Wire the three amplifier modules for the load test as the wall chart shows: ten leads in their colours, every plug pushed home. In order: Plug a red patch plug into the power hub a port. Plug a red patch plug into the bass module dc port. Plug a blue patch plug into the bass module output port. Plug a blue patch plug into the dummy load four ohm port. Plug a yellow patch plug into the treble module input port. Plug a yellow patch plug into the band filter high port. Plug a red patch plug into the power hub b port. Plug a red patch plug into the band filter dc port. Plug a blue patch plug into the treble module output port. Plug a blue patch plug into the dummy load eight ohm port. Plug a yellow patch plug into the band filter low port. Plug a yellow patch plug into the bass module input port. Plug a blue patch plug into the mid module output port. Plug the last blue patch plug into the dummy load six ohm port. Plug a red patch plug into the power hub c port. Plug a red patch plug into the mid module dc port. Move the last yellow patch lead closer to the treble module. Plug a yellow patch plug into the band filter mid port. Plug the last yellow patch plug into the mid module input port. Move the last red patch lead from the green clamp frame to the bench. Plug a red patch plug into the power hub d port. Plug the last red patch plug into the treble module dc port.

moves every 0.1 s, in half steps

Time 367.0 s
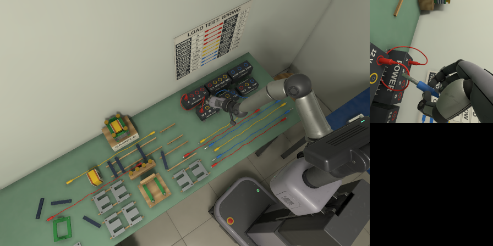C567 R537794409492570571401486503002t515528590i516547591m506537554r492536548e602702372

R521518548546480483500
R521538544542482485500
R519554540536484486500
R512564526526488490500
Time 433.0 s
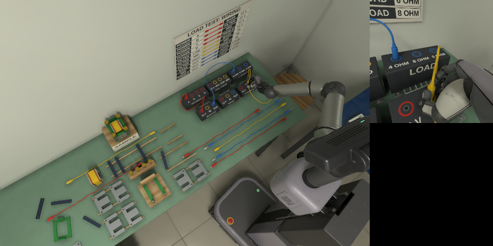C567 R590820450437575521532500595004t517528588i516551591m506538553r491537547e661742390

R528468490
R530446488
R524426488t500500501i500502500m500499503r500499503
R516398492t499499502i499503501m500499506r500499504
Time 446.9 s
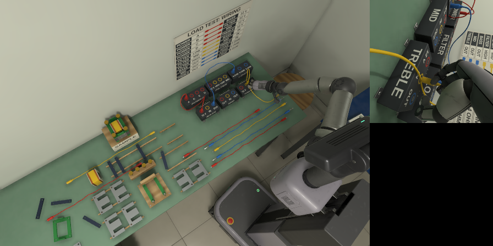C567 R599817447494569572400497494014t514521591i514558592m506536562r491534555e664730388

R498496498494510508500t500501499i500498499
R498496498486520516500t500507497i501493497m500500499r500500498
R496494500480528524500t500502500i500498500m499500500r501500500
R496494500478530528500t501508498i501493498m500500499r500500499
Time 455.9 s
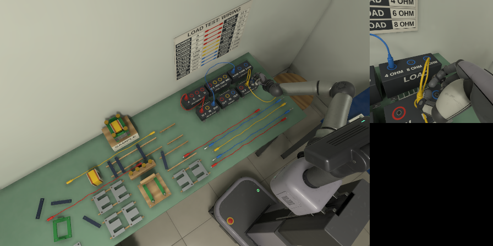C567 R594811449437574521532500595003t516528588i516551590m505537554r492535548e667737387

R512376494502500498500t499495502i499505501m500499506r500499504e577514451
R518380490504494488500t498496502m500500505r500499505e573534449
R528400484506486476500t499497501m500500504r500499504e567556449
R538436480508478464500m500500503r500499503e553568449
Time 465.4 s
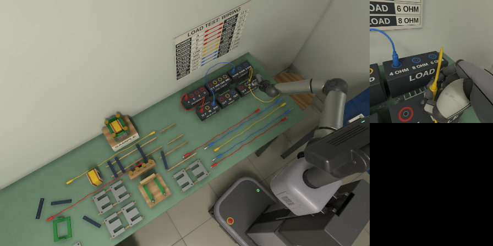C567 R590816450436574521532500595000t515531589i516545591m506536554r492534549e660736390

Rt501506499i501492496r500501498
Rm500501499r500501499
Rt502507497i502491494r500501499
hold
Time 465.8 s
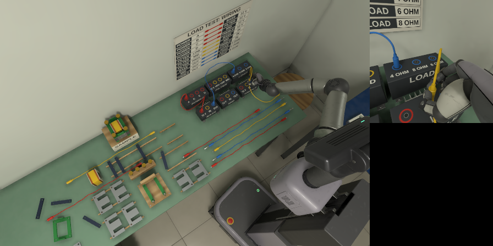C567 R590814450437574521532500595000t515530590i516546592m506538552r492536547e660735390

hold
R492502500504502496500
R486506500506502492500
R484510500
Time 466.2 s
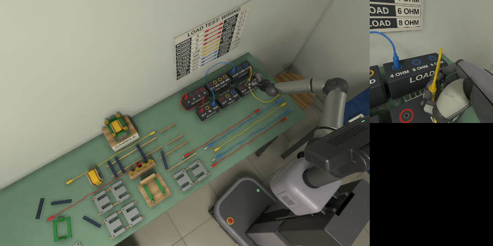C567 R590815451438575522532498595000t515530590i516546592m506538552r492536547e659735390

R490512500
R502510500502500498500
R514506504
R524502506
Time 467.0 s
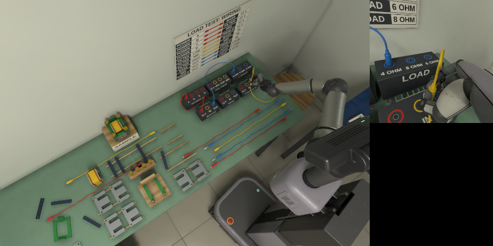C567 R594817453439576524532496595000t515530590i516546592m506538552r492536547e660736390

R524498506
hold
hold
R494494496
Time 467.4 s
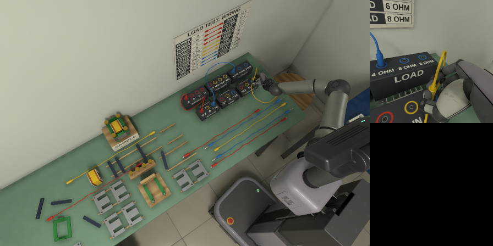C567 R597817454439576524532496595000t515530590i516546592m506538552r492536547e663737389

R484492494
R472488490
R468486488
R464488488
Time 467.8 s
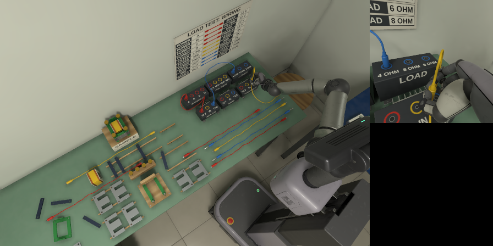C567 R594816453439576524532496595000t515530590i516546592m506538552r492536547e661736390

R468492488
R476496490
hold
hold
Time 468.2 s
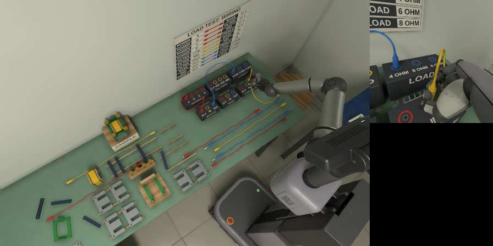C567 R590815451439576524532496595000t515530590i516546592m506538552r492536547e658735391

hold
hold
hold
R500500498496500498500t502507498i501491494
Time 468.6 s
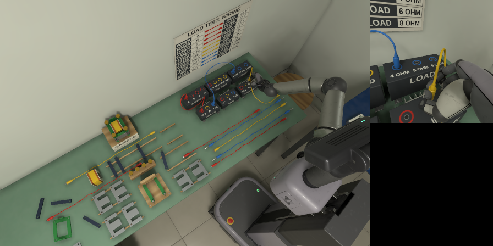C567 R590815451439576524532496595000t515530590i516546592m506538552r492536547e658735391

R500504498494500498500
R498506498
R498510498
R500512498
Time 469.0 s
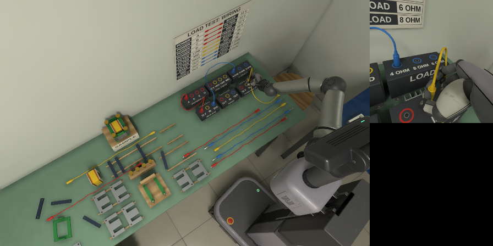C567 R590816451440577522532498595000t516529591i517545592m506538552r492536547e657734391

R500514498
R500516498
R498514498t502508497
R498512496t502509496i501490494
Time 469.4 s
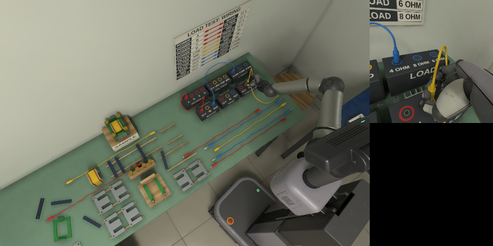C567 R590818451440577522532498595000t516529591i517545591m506538552r492536547e656735392

R498508498t501508497i500491495
Rt501510496i501490494
Rt501512494i502489493
Rt501514493i501487491
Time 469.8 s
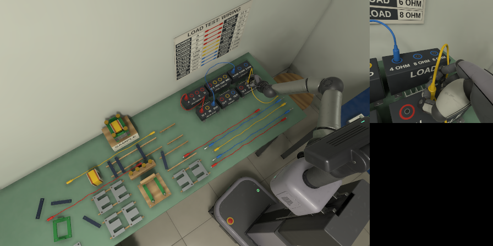C567 R589819451440577522532498595000t517529590i518544591m506538552r492536547e655736392

Rt500514492i502488492
Rt499511495i502491495
Rt499512493i502489493
Rt500514491i503487491
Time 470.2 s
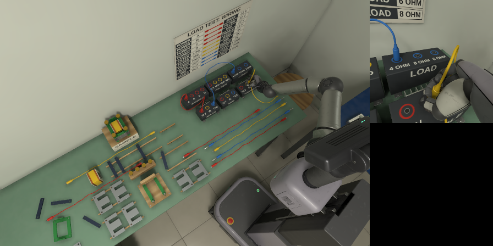C567 R589819451440577522532498595000t517533590i516541590m506538552r492536547e655736392

Rt500516489i503485489
R498504496
R496510496t501517489
R498514496
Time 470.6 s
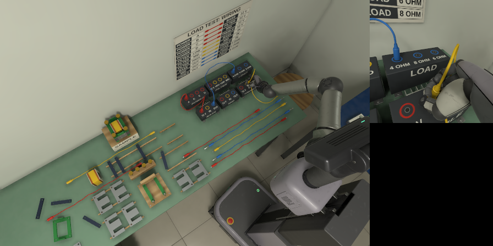C567 R589820451440577522532498595000t517533590i517541590m506538552r492536547e655736392

R502514496
R504512500t501518489i504485488
R504512502
R500512502
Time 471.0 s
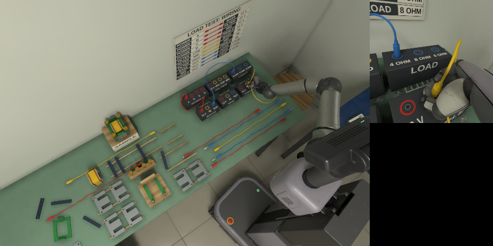C567 R589822451440577522532498595000t517534590i516541591m506538552r492536547e654737392

R496512502t501517488i504484487
R498508498
hold
hold
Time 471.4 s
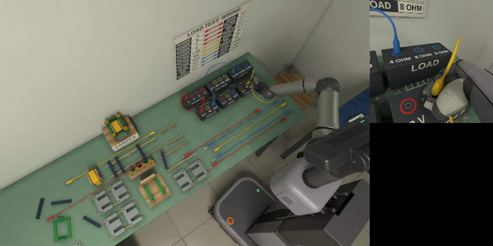C567 R589824451440577522532498595000t517534590i516541591m506538552r492536547e653738392

hold
hold
hold
Rt500515490i503486489m500500501r500500501
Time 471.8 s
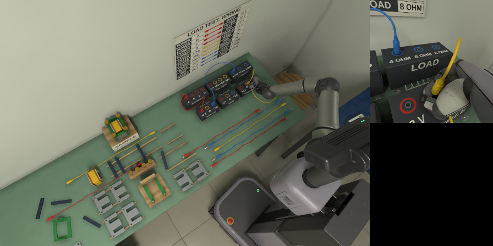C567 R589824451440577522532498595000t517534590i516541591m506538552r492536547e653738392

Rt499506495i501497495m500498503r500499504
Rt498495499i499509500m500498506r500499504
Rt498490501i498513501m500499509r500498506
Rt497489502i498512502m500500509r500499506
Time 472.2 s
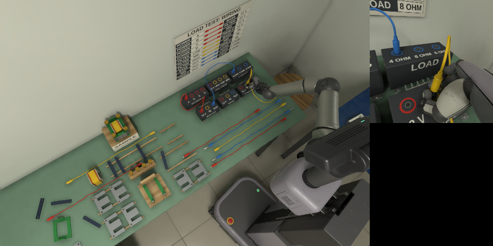C567 R589824451440577522532498595003t515528590i515551591m506536560r492534553e653738393

R500498498t498493501i499507501r500500502
Rt500498500i500502500m500501502r500500503
Rt500500499
R504492496r500500503
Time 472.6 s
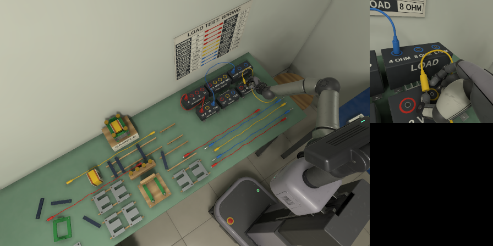C567 R589824451440577522532498595010t514524591i515555592m506537563r492534556e653738392

R514482494500500502500
R524472490500500504500
R530464488500500506500r500500499
R532462488500500506500r500500498
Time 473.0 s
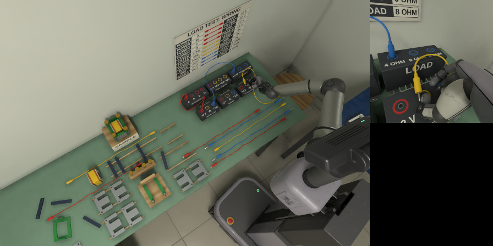C567 R592820450439576522532499595010t514524590i515555592m506537563r492534557e658737391

R528466488500500506500
R522474490
hold
hold
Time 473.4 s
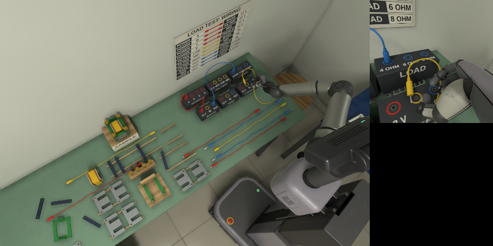C567 R596816449437575522532500595010t514524590i515555592m506537563r492534555e665736388

hold
hold
hold
R490506502
R480512506500500502500
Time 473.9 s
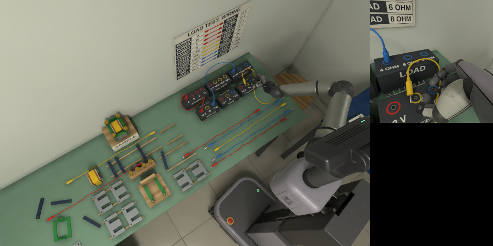C567 R596816448437575522532500595010t514524590i515555592m506537563r492534555e666736388

R474518508
R472518508
R474514506
R478510504
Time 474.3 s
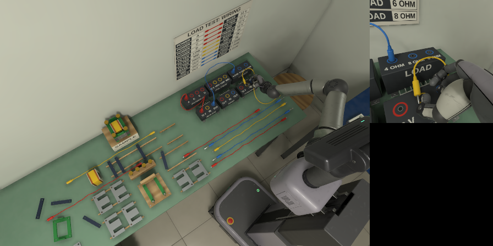C567 R592819450436574522532500595010t514524590i515555592m506537563r492534555e660737390

R484506502
hold
hold
Rt500504500i500496500
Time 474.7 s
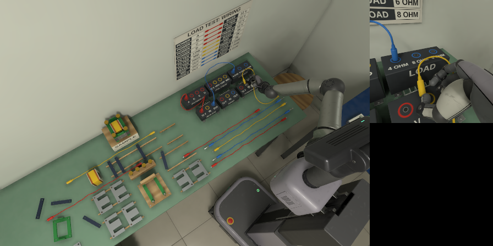C567 R590820451436574522532500595010t514524590i515555592m506537563r492534555e657737391

Rt500505500i500495500
Ri500495500
Ri501495500
Ri501495500
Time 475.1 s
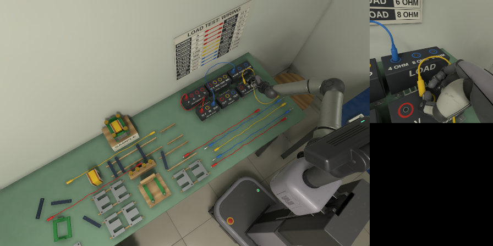C567 R590820451436574522532500595002t514528590i515549592m506537563r492534555e657737391

Rt500501500i500495500
Rt500503500i500495499
Rt500504500
Rt500504500
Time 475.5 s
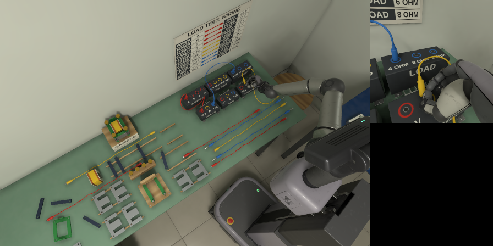C567 R590820451436574522532500595000t514531590i516544592m506537563r492534555e657737391

Rt500504500
Rt500504500i500499500
Rt500501499i500498499m500500499
Rt501502498i501497498m500500497r500500498
hold
Rm500500497r500500497
Rm500500497
R498502496r500501498
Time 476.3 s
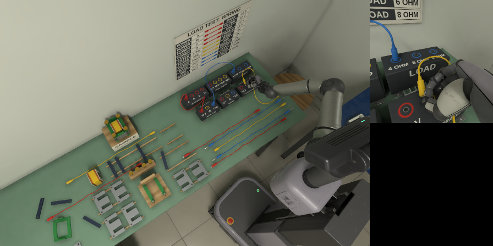C567 R590820451436574522532500595000t515534590i517543591m506537559r492534552e657737391

R496506494
R498508494
R502508494
R504508500
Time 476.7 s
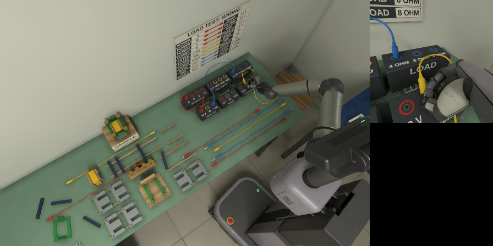C567 R590821450436574522532500595000t515534590i517543591m506537558r492535551e657738391

R502508504
R498508504
R492506502t501508496i501492496
R494504498t502514491i502486490m500500499r500500499
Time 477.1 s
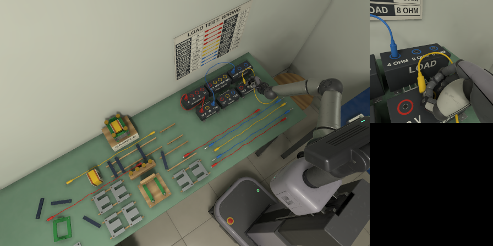C567 R590822451436574522532500595000t515534590i517542591m506537558r492535551e656739392

R498502496t503517489i503484488m500500498r500500498
R500500494m500500497
Rt503517488r500500498
Rt503518488m500500498r500501498
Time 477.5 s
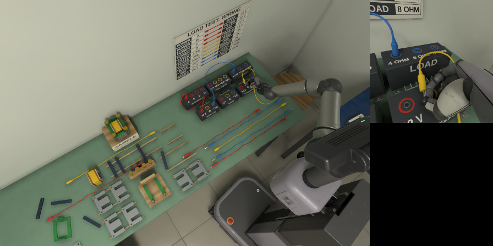C567 R590823450436574522532500595000t514534590i516541591m506537555r492535549e656739392

R500498498m500501498
Rr500501499
Rr500501499
Ri504484487
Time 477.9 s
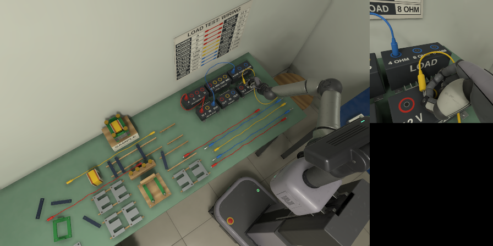C567 R590823450436574522532500595000t514535590i516542591m506538553r492536547e656739392

hold
Rt502511492i502490492m500499502r500499502
Rt501500498i500503498m500499503r500498505
Rt500491500i498512500m499499508r500499506
Rt500490501i498513501m499500508r500498506
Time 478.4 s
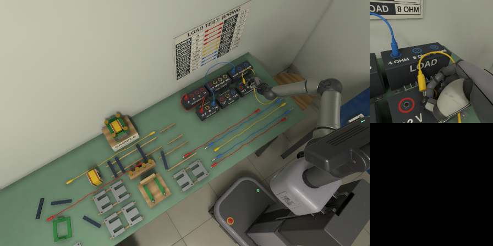C567 R590823450436574522532500595000t514534589i516544590m506537555r492535550e656739392

Rm500500505r500499504
hold
Rt500498500i500501500m500500501
R500496498
R508488496
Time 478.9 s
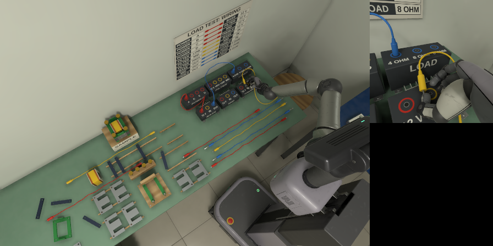C567 R590823450436574522532500595009t514524591i515555591m505536562r492534555e656739392

R516478494e536498488
R524468492e544494483
R528464490
R528464490
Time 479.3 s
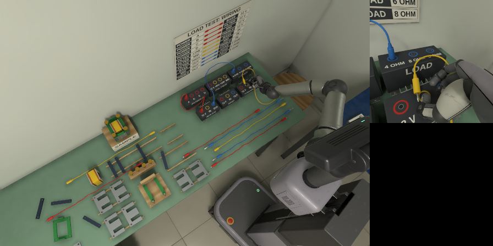C567 R593819450436574522532500595009t514524590i515555591m505537563r492534555e661738390

R522470490
R516478492
R508488496
hold
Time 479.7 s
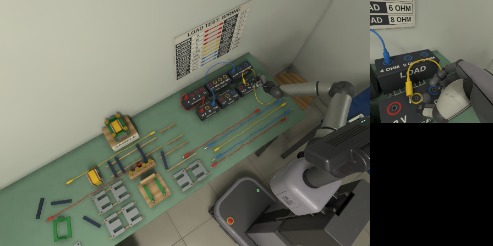C567 R596815448436574522532500595009t514524590i515555591m505537563r492534555e667737387

hold
hold
R490506502
R480514506
R474518508
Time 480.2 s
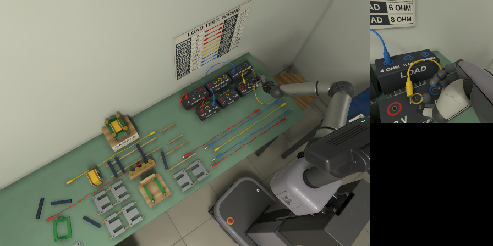C567 R595816449436574522532500595009t514524590i515555591m505537563r492534555e665737388

R472518508
R474514506
R478510504
R484506502
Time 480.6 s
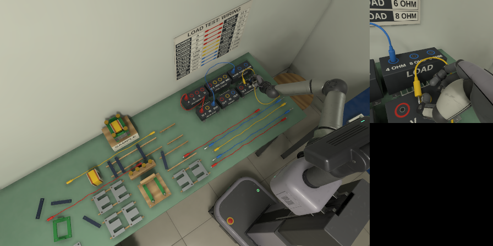C567 R592819450436574522532500595009t514524590i515555591m505537563r492534555e659737390

hold
hold
Rt500504500i500496500
Rt500505500i500495500
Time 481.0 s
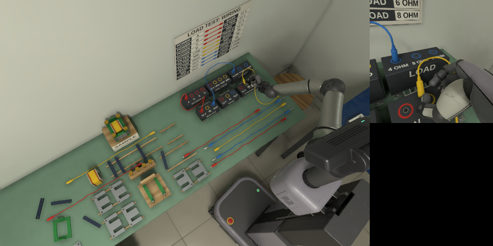C567 R590819451436574522532500595008t514525590i515554592m505536563r492534555e658738391

hold
Ri500495500
Ri500495500
Rt500501500i500495500
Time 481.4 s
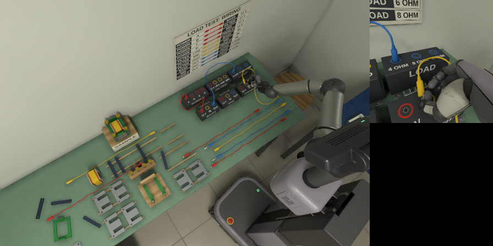C567 R590819451436574522532500595002t514529590i515549592m505536563r492534555e658738391

Rt500503500i501495500
Rt500504500i501495499
Rt500504500
Rt500504500
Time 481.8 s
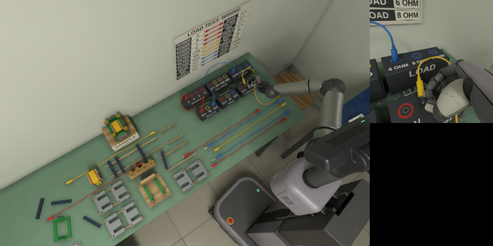C567 R590819451436574522532500595000t514532591i516543592m505536563r492534555e658738391

Rt500504500i500499500
Rt500502499i500498499
Rt501502498i501496498m500500498r500500498
Rm500500497
Rr500500497
Rm500500497
Rr500501498
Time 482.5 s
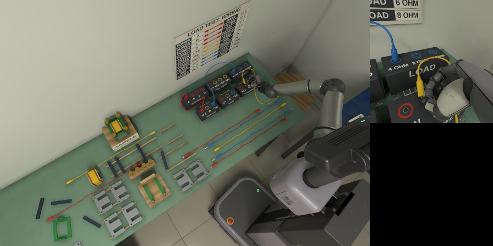C567 R590819451436574522532500595000t515533590i517542591m505537559r492534552e658738391

hold
R496502496m500500499
R496508494i499498499
R498510494t500502499
R502510494
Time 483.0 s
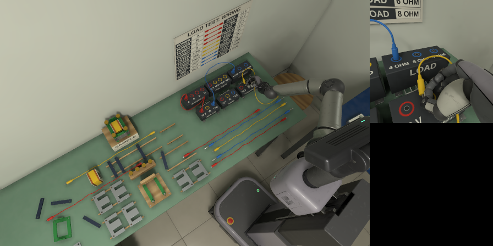C567 R590820450436574522532500595000t515533590i516542591m505537557r492535551e657738391

R504508498
R502508502i500499499
R498508504
R492508504
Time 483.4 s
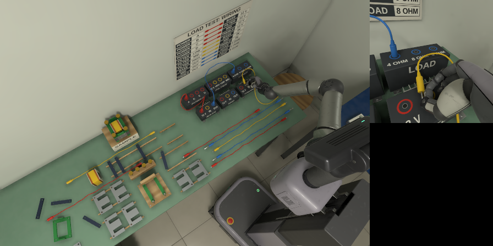C567 R590822450436574522532500595000t514533590i516542591m505537557r492535551e657739391

R494504500
R496502496
R500500494
hold
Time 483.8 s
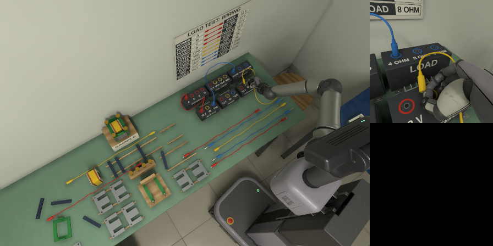C567 R590823451436574522532500595000t514533590i516543591m505537557r492535551e656739392

hold
hold
hold
R502478498
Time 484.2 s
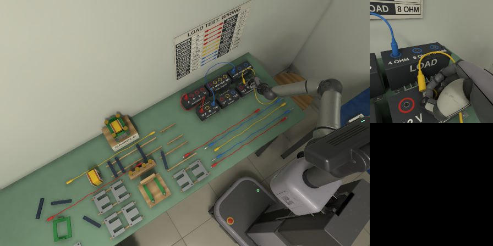C567 R590823450436574522532500595000t514533590i516543591m505537557r492535551e656739392

R506456496500496498500t500499499i500502499m500500501r500499501
R506434494502490496500t500494500i499508500m500499503r500499503
R506420490504480494500t500491501i498511500m500500504r500499504
R502412488508468492500t500493501i499510501m500500504
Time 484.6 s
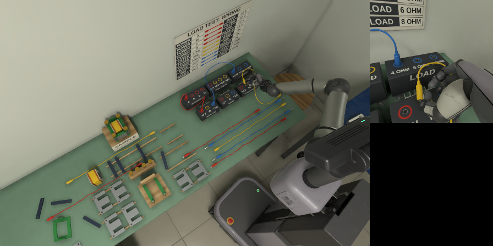C567 R591815450437575519528499596002t514528590i515550591m505536560r492534554e661735390

R500410484510458490500t500497500i499505501m500500502
R496420484508452490500t500497499i499504500m500500501e546468471
R492436484506450488500t500497500i500502500
R490450486504448488500t500498500
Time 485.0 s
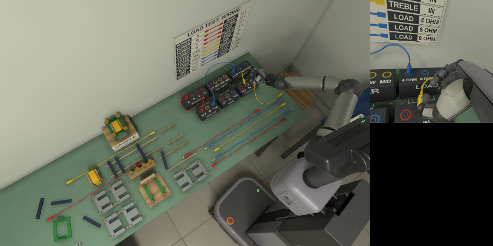C567 R590802447438578506502493600011t514523590i514556592m505536562r492534555e669730385

R488460488504448486500
R488468490504448486500
R488474488504448486500
R488478488504448486500
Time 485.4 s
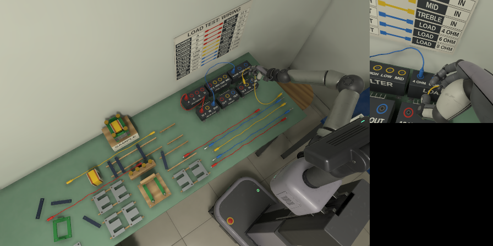C567 R589798445444582493477492597011t514523590i515556592m505536562r492534555e666722385

R488478488504448486500
R486482488504448486500
R484482488506450486500
R484486488506448486500
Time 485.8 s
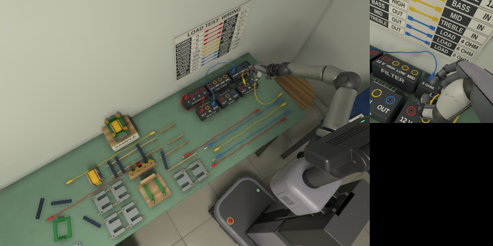C567 R587795443454586481450493587011t514523590i515556592m505536562r492534555e660718386

R484486488508448486500
R486488488508448486500
R484486488510450488500
R484486486510450488500
